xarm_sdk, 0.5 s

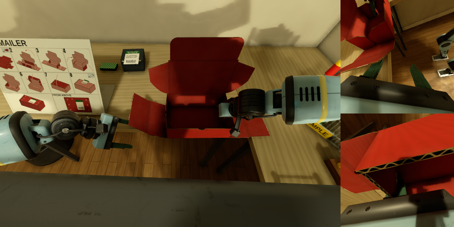R 524 -219 822, 43 1 -91, -4 100 0, 2. L 399 158 843, 17 -74 -65, -84 24 -49, 74. Base. Head 2 56. Camera 168 3 1333, 56 2 -82, 4 -100 0
right.set_servo_cartesian([523.7, -218.9, 821.6, -180.0, 25.2, -178.0])
right.set_gripper_position(19)
left.set_servo_cartesian([398.5, 158.0, 842.6, -142.8, -35.1, -129.6])
left.set_gripper_position(570)
base.move(0.0, 0.0, 0.0)
head.move(2.2, 55.6)

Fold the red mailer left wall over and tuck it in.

right.set_servo_cartesian([523.5, -219.9, 813.6, -179.7, 25.7, -177.8])
right.set_gripper_position(11)
left.set_servo_cartesian([453.0, 109.5, 874.1, -135.1, -23.9, -154.0])
left.set_gripper_position(571)
base.move(0.0, -0.1, 0.0)
